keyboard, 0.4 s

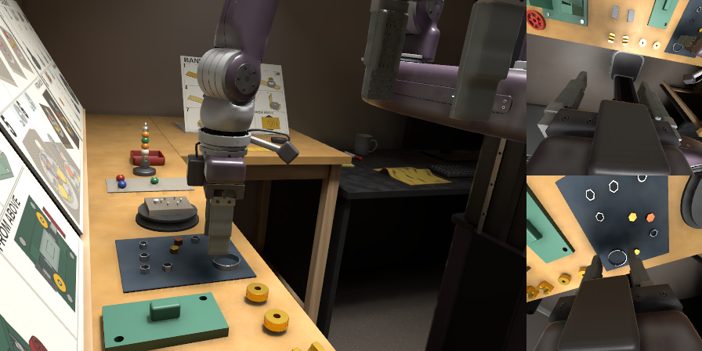R -40 254 545, 0 100 0, -21 0 98, 48. L 126 17 336, 0 100 0, -37 0 93, 94. Base. Camera 304, 3 28 96, 99 -10 0

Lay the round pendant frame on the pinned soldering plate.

R> d16 f9 w7 e15
